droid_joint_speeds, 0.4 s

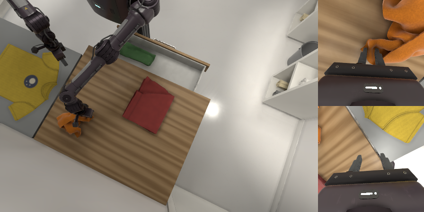R joints 117 46 -117 122 -71 2 14, 441 -178 992, 18 0 -98, -49 -87 -9, 56. L joints 84 -14 -138 18 -61 36 -31, 672 68 866, 10 2 -99, 22 -97 0, 22. Torso joints 752. Base. Camera 637 533 2011, -18 -8 -98, -42 91 0

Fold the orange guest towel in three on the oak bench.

[0.00, 0.00, 0.00, 0.00, 0.00, 0.00, 0.00, 0.49, 0.03, 0.01, -0.03, 0.08, 0.05, 0.01, 0.07, 0.88, 0.000, 0.000, 0.000, 0.000]
